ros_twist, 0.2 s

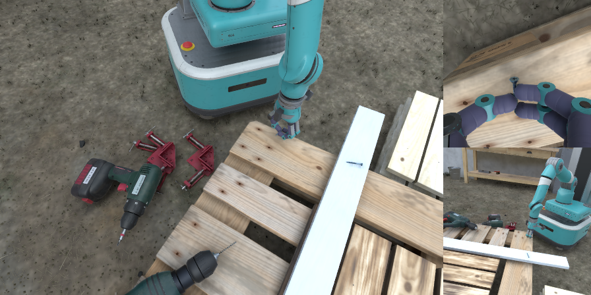R 455 17 167, 2 0 -100, 93 38 2, 0, tips 0 -8 108, 10 5 109, -10 5 109. Camera 801 -267 716, -53 16 -83, 31 95 -2

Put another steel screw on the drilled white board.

twist: {linear: {x: -0.001, y: 0.000, z: 0.064}, angular: {x: 0.00, y: 0.00, z: 0.00}}
gripper: {position: 0.000}
thumb: {thumb_x: 0.000, thumb_y: 0.000, thumb_z: 0.000}
index: {index_x: 0.000, index_y: 0.000, index_z: 0.000}
middle: {middle_x: 0.000, middle_y: 0.000, middle_z: 0.000}
